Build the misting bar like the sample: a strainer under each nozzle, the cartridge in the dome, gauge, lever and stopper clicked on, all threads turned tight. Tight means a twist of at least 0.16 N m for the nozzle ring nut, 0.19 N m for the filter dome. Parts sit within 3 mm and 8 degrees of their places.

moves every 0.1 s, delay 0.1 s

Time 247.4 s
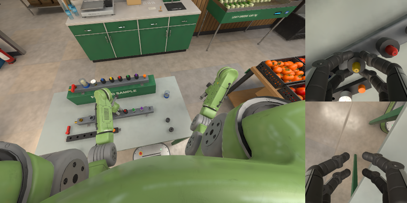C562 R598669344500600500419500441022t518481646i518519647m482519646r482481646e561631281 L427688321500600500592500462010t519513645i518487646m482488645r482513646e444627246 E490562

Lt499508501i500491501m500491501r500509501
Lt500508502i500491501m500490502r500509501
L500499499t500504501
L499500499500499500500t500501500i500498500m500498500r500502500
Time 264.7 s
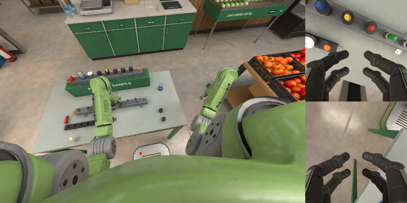C562 R597670345499600500419500441022t518481646i518519647m482519646r482481646e560632282 L429669328500600501585500552027t518522647i518478647m482478647r482522646e443625254 E490562

R502497495 L509501499500491500500t500502500i500498500m500498500r500502500
R508494484e500495491 L524499494500482500500e503504497
R516495471 L539498489500474500500m500498500
R522498462 L550498488501467500500
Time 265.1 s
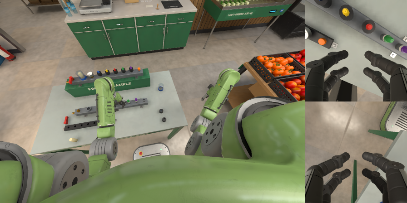C563 R601670339500600500419500441022t518481646i518519647m482519646r482481646e562632278 L437671325500600500574500567030t518523647i518477647m482477647r482523647e445626251 E490562

R525499459 L554500489500464500500
R524499460 L554500491500464499500
R521500464 L554500492500464499500
R518500469499500499500 L553500491499464499500
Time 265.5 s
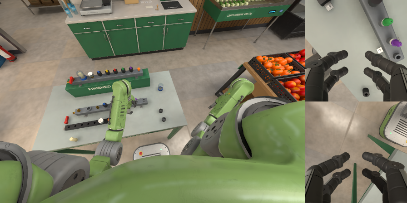C562 R611670324499600501419500441022t518481646i518519647m482519646r482481646e561632271 L460671323499600501529500596031t518524647i518476647m482476647r482524647e449630250 E490562

R514502475 L553500491500464499500
R510504482 L554500490500464499500
R505503490 L554502489500464499500
R501501496 L553505490500464499500
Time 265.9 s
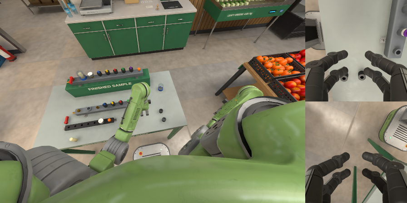C562 R617671314500600500419500441022t518481646i518519647m482519646r482481646e561632266 L485671319499600500475500597031t518524647i518476647m482476647r482524647e455633252 E490562

L552509491500464499500
Re498490498 L551512491500464499500
L548519491500465498500
L542526492501465498500
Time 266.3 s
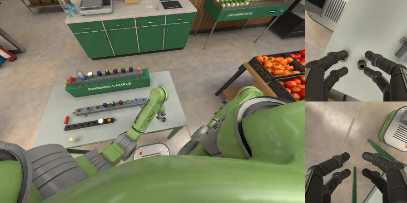C562 R617672314500600499419500441022t518481646i518519647m482519646r482481646e560631266 L508676315499600500429499570031t518524647i518476647m482476647r482524647e463637256 E490562

L531530494501465499500
L519531496500469499500
L509525498500479499500
L502517499501489499500
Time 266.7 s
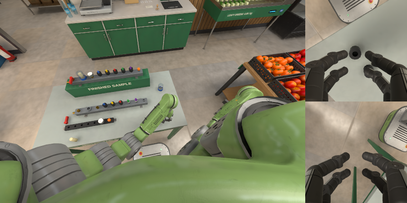C562 R617672314500600500419500441022t518481646i518519647m482519646r482481646e560630266 L520689313499600500405499530031t518524647i518476647m482476647r482524647e469639257 E490562

L499509499501495499500
hold
L499500500500500499500
L499499500
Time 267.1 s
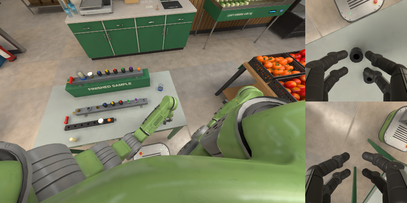C562 R617671314500600500419500441022t518481646i518519647m482519646r482481646e560630266 L521693313500600500403500523031t518524647i518476647m482476647r482524647e469640257 E490562

Re502504501 L499500499e500507501
L498507500
L498514501
L499516501
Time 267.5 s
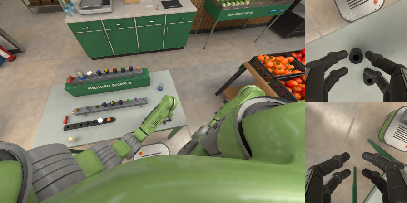C562 R617669314500600500419500441022t518481646i518519647m482519646r482481646e560629266 L520694313500600500403500523031t518524647i518476647m482476647r482524647e468640257 E490562

L499516500
L499513499
L499509499500500499500t500496500i500503500m500503500r500497500
L499506499t500494500i500506500m500505500r500495500
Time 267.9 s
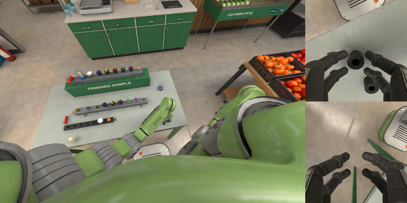C562 R617670314500600500419500441022t518481646i518519647m482519646r482481646e560629266 L520700314500600500403500523030t518523647i518477647m482477647r482523647e468640257 E490562

L499504499m500505500
Lt500494500i500506500m500505500r500495500
Li500505500m500505500r500495500
Lt500498499i500503499m500503499r500497499
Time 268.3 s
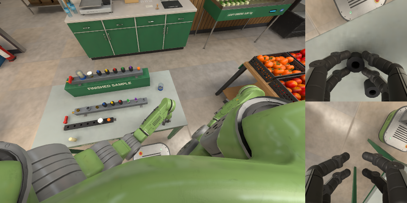C562 R617670314500600500419500441022t518481646i518519647m482519646r482481646e560629266 L520701314500600500403501523018t518516647i518483647m482482647r482518647e468640256 E490562

Lt500494498i500509497m500509497r500492497
Lt500492497i500511496m500510496r500491496
Lr500491497
L499498499
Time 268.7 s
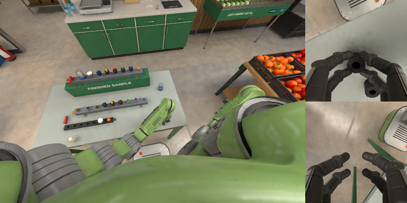C562 R617670314500600500419500441022t518481646i518519647m482519646r482481646e560629266 L520701314501600500403501523011t519514646i518487646m482486646r482515645e468640256 E490562

L499492499i500507497r500493498
L499485499500499500500t500495498m500507498r500494498
L498473500500492500500i500506498m500506498r500495498
L496463502500482500500t500496498i500505498
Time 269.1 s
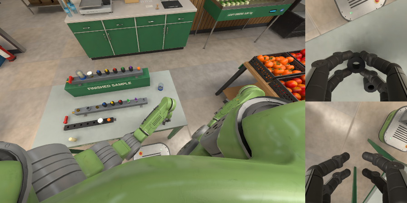C562 R617670314500600500419500441022t518481646i518519647m482519646r482481646e560629266 L520697313501600500402501521011t519514646i518487646m482485646r482514645e468640256 E490562

L490456506500473500500i500506498
L482455510500467501500t499495498m500507498r500494498
L474460515500464501500t499493498i500509497m500509497r500491497
L468467520499464500500t499492497i500511496m500511496r500489496
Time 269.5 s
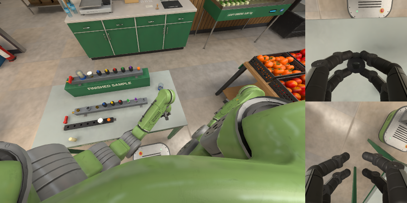C562 R617670314500600500419500441022t518481646i518519647m482519646r482481646e560629266 L514678317501600501402501479011t519514646i518486646m482485646r482514645e468639259 E490562

L462475524499463500500t500492497
L458483526500463501500t500493497i500509496m500510496r500492497
L456491526500464501500t500494498i500508497m500508497r500493498
L455495526500464501500t500495498i500507497m500507497r500494498
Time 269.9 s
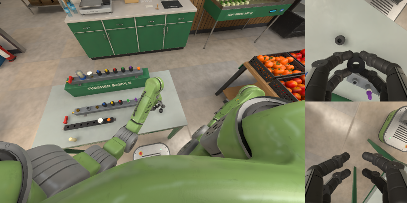C562 R617670314500600500419500441022t518481646i518519647m482519646r482481646e560629266 L498669328501600500428501430010t519513646i518487646m482486646r482514645e464635264 E490562

L456497527500465501500t499496498i500506498m500507498r500495498
L456499527500465500500m500506498
L457500527501464500500i500505498r500495498
L458499526501464501500t500494498i500507497m500508497r500493497
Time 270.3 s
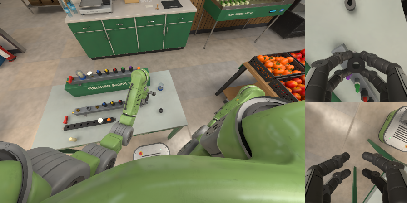C562 R617670314500600500419500441022t518481646i518519647m482519646r482481646e561629266 L476668341501600500482500402011t518514646i518487646m482485646r482514645e457633272 E490562

L463499522500466501500t500492497i500509496m500510496r500491496
L470499516500470500500i500511496m500511496r500490496
L480502510501479501500
L488504506501489501500i500510496
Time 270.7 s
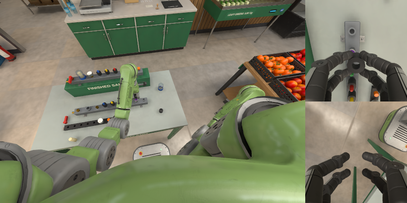C563 R617670313500600500419500441022t518481646i518519647m482519646r482481646e561629265 L463669349500600500525500403010t519513646i518487646m482486646r482514645e453632277 E490562

hold
hold
Li500509496m500510496r500492497
hold
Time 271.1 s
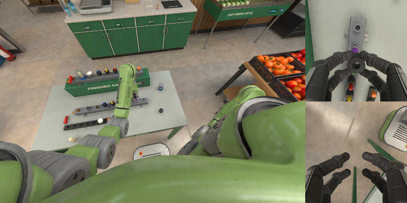C563 R617670313500600500419500441022t518481646i518519647m482519646r482481646e561629266 L462669350500600500528500404010t519513646i518487646m482486646r482514645e453632278 E490562

hold
hold
hold
L499499498
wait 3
L498510501
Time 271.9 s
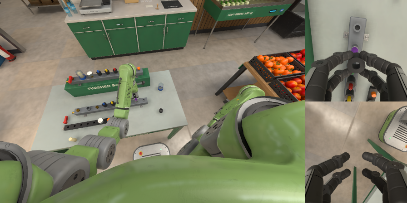C563 R617670313500600500419500441022t518481646i518519647m482519646r482481646e561629266 L462669350500600500528500404010t519513646i518487645m482486646r482514645e453633278 E490562

L498521502
L499524502500499499500
L499522500
L499520498
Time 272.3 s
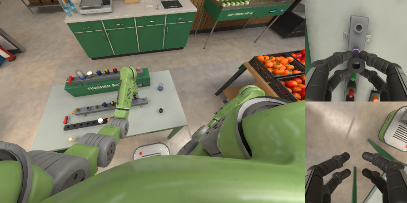C563 R617670314500600500419500441022t518481646i518519647m482519646r482481646e561629266 L462677351500600500529500404010t519513646i518487645m482486646r482514645e452634277 E490562

L499517498i501509497m501510496r501491497
L500513499
L500510499
L499507499
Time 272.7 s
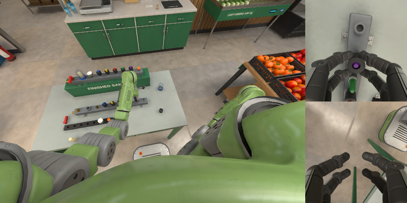C563 R617670313500600500419500441022t518481646i518519647m482519646r482481646e561629266 L462685351500600500529500404010t519513646i518487646m482486646r482514645e452635275 E490562

L499504499
hold
Lt499494498i501508497m501509497r501491497
hold
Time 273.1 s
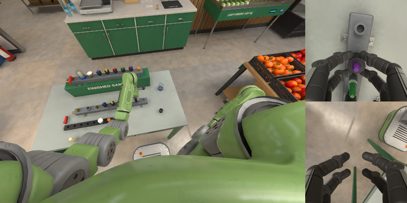C562 R617670314500600500419500441022t518481646i518519647m482519646r482481646e561629266 L462687351500600500529500404010t519513646i518487646m482486645r482514645e452635275 E490562

hold
L499501498500524500500i501507497m501508497r501492497
L499501498500548500500i501506498
L499501498500557500500t499494498i501506498m501507498r501492498
L499501498500558500500i501507498m501507498r501493498
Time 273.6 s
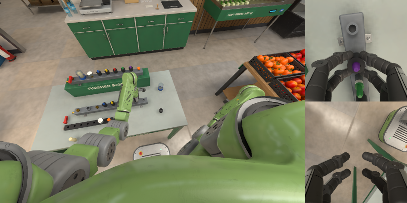C562 R617670314500600500419500441022t518481646i518519647m482519646r482481646e561629266 L462687351500600500484500401011t519513646i518487646m482486645r482514645e452635275 E490562

L499501498500558500500i501507498m501507498r501493498
L499501499500558500500t500495498i501506498m501507498r501493498
L499501499500558500500t500496498i501506498m501506498r501494498
L499501499500558500500i501505498m501505498r501495498
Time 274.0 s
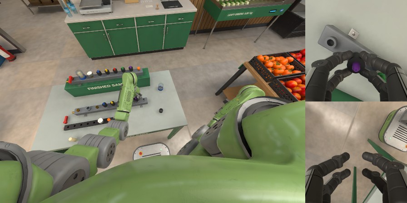C562 R617670314500600500419500441022t518481646i518519647m482519646r482481646e561629266 L462687351500600500421500439011t519513646i518487646m482486646r482514646e452635275 E490562

L499501499500558500500i501504498m501505498r501495498
L499501499500558500500i501505498m501506498r501494498
L499501499500558500500t499494498i501509497m501509497r501491497
L499501499500558500500t499492497i501512496m501511496r501489496
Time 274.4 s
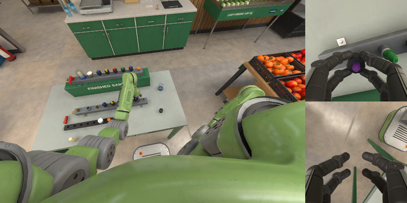C562 R617670314500600500419500441022t518481646i518519647m482519646r482481646e561629266 L461687351500600500402500521011t519513646i518486646m482486646r482514645e452635275 E490562

L499501499500557500500i501512495m501512495r501488495
L499501498500557500500i501511496m501512496r501489496
L499500499500558500500t499493497i501510496m501511496r501490496
L499500499500558500500t499494498i501509497m501510497r501491497
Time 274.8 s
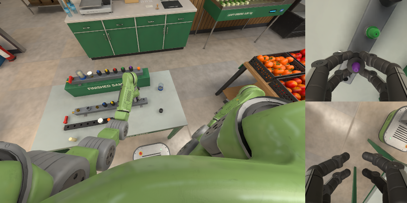C562 R617670314500600500419500441022t518481646i518519647m482519646r482481646e561629266 L461687351500600500452500588010t519513646i518487645m482486645r482513645e452634276 E490562

L499500498501558500500i501509497m501510496r501492497
L499500498501558500500i501509497m501509496r501492497
L499501499500557500500t499494498i501508498m501508497r501492497e500501500
L499501499500556500500t499495498i501507498m501507497r501492497
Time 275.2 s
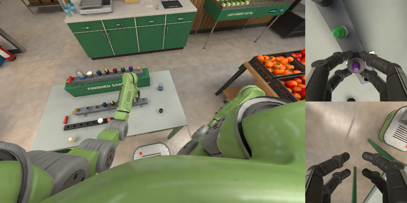C562 R617670314500600500419500441022t518481646i518519647m482519646r482481646e561629266 L461687351500600500546500589010t519513646i518487646m482486645r482514645e452634275 E490562

L499500499500557500500i501507498m501507498r501493497
L499501499500557500500i501506498m501507498r501494498
L499501498500557500500t499496499i501506498m501506498r501494498
L499500498500557500500i501506498m501506498r501494498
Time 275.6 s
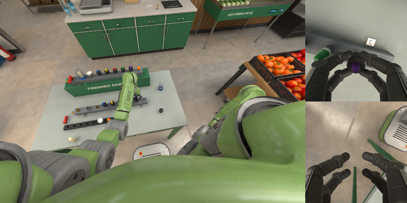C562 R617669314500600500419500441022t518481646i518519647m482519646r482481646e561629266 L461687351500600500594500533011t518513646i518487646m482486646r482514645e452633275 E490562

L499501499500557500500i501505498m501506498r501494498
L499501499500553499500t500497499i501504499m501504499r501496499
L499500498500534499500t500499500i500501500m500502500r500498500
L499500499500514500500t500501500i500499500m500499500r500501500
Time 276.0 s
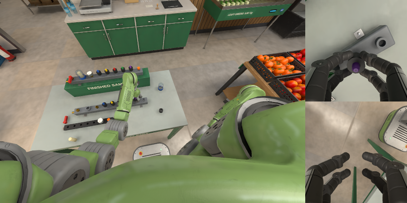C562 R617669314500600500419500441022t518481646i518519647m482519646r482481646e561629266 L462686351500600500584500446011t519514646i518486646m482486646r482514646e452632275 E490562

L499501499t500502500i500499500m500499500r500501500
Lt500502500i500498500m500498500r500502500
Lt500503500i500498500m500497500r500502500
Lt500506500i500494500m500494500r500505500
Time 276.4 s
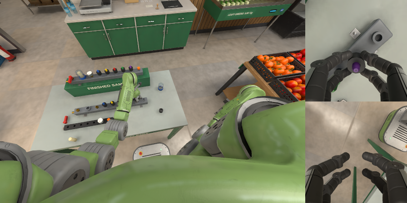C562 R617669314500600500419500441022t518481646i518519647m482519646r482481646e561629266 L461687351500600500581500441015t519515646i518485646m482484646r482516646e452632275 E490562

Li500494500r500506500
Lr500504500
L499499499500499500500
L499499499500482500500
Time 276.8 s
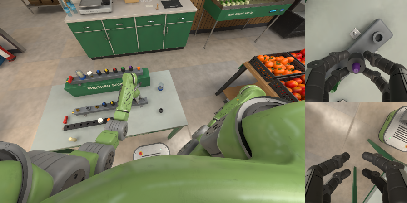C563 R617669314500600500419500441022t518481646i518519647m482519646r482481646e561629266 L461687351500600500581500441027t519521646i518479646m482479646r482521646e452632275 E490562

L499499499500460500500
L499499499500448500500r500500501
L499499499500446500500
L500499499500446500500
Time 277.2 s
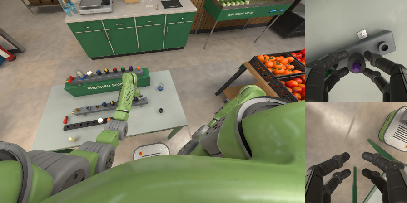C563 R617669314500600500419500441022t518481646i518519647m482519646r482481646e561629266 L461687351500600500599500487027t519521646i518478646m482478646r482521646e452632275 E490562

L500499499500446500500
L499500498500446500500m500500501
L499499499500446500500
L499499499500446500500
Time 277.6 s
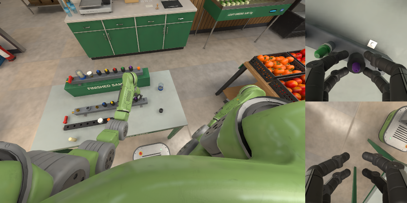C563 R617669314500600500419500441022t518481646i518519647m482519646r482481646e561629266 L461687351500600500577500564027t519521646i518478646m482478646r482521647e452633275 E490562

L499499499500445500500
L499500499500445500500
L500500499500446500500
L500500498500446500500
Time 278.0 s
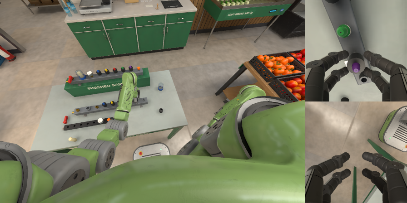C563 R617669314500600500419500441022t518481646i518519647m482519646r482481646e561629266 L461687351500600500495500600027t519521646i518478646m482478647r482521647e452634275 E490562

L499499499500446500500
L499499499500446500500
L499499499500446500500
L500500499500446500500
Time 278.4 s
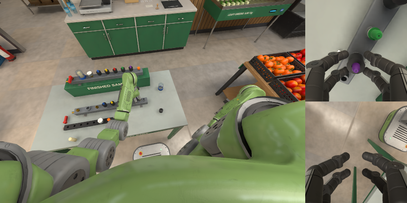C563 R617669314500600500419500441022t518481646i518519647m482519646r482481646e561629266 L461687351500600500430500572027t519521646i518478646m482478647r482521647e452634275 E490562

L500499499500446500500
L499499499500446500500
L499500499500446500500
L499499499500446500500
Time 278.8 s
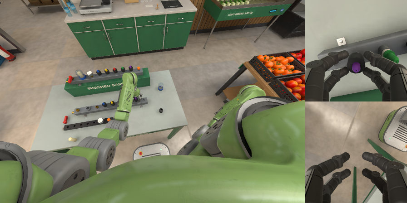C563 R617669314500600500419500441022t518481646i518519647m482519646r482481646e561629266 L461687351500600500400500498027t519521646i518478646m482478647r482521647e452634275 E490562

L499499499500445499500
L499500499500445499500
L499499499500446500500
L499499499500446500500
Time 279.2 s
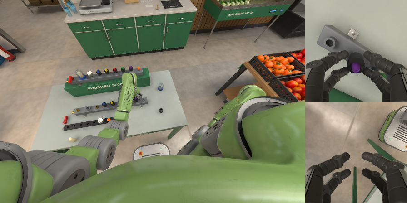C563 R617669314500600500419500441022t518481646i518519647m482519646r482481646e561629266 L461687351500600500434500425027t519521646i518478646m482478647r482521647e452635275 E490562

L500500498500446500500t500499500i500501500m500503500r500498500
L500499499500446500500t500496500i500504500m500506500r500494500
L499499499500447500500
L499499499500464500500t500496500i500504500m500505499r500494499
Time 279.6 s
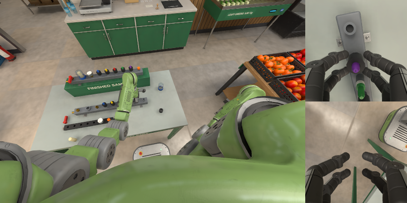C563 R617669314500600500419500441022t518481646i518519647m482519646r482481646e561629266 L462687351500600500520500402023t519519646i518480646m482482647r482518647e452635275 E490562

Lt500496500i500504500
L499499499500502500500t500499500i500502500m500504499r500497499
L499500498500511500500t500492497i500512496m500513495r500487495
L499500499501528500500t500487494i500519491m500521490r500479490
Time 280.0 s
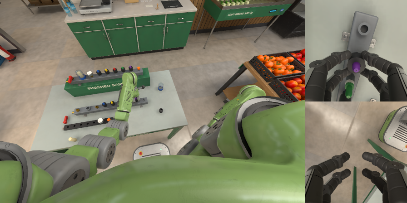C563 R617669314500600500419500441022t518481646i518519647m482519646r482481646e561629266 L461687351500600500538500408017t519516647i518483646m482485646r482515646e452635275 E490562

L500499499501546500500i500519491m500520491r500479490
L500499499500555500500t499489495m500518492r500481491
L500498499500558500500t499489495i500519491m500519491r500480491
L500498498500558500500t499487494i500521490m500520490r500479490
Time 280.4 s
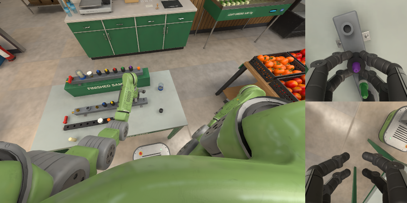C563 R617669313500600500419500441022t518481646i518519647m482519646r482481646e561629265 L462687351500600500469500405011t519513645i518486645m482489645r482512645e452635275 E490562

L500498498500558500500
L499498498500558500500t499488495m500519491r500480491
L499498498500558500500i500520491r500481491
L499498498500558500500t499489495i500519491m500518491
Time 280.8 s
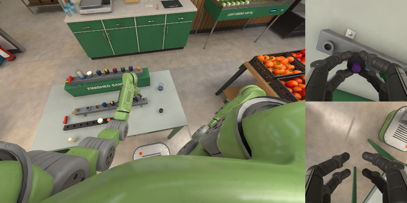C563 R617669313500600500419500441022t518481646i518519647m482519646r482481646e561629265 L461687351500600500411500454011t520513645i518486645m482489645r482511645e452634274 E490562

L499498498500558500500t499490495i500518492m500517492r500482492
L499498498500558500500r500483492
L499498498500557500500t499491496m500516493r500484493e500501501
L498498498500557500500i500517493
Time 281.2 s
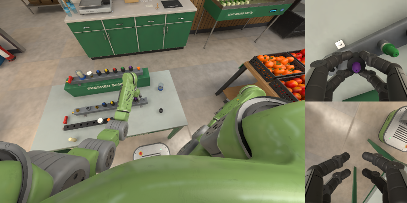C563 R617669313500600500419500441022t518481646i518519647m482519646r482481646e561629265 L462687351500600500412500548011t519513645i518486645m482489645r482511645e452634275 E490562

L498498498500558500500
L498498498500558500500
L498498499500558500500
L498498499501558500500
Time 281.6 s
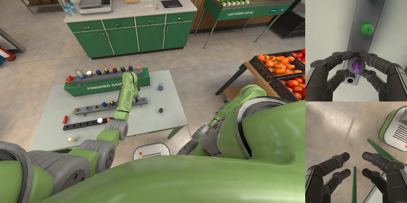C563 R617668313500600500419500441022t518481646i518519647m482519646r482481646e560629265 L462686351500600499470501595011t519513645i518486645m482489645r482512645e452633275 E490562

L498498499501557500500m501515493
L498498499501558500500i501516493
L498498500500558500500t499491496m501514494r501484493
L498498500500558500500m501514494
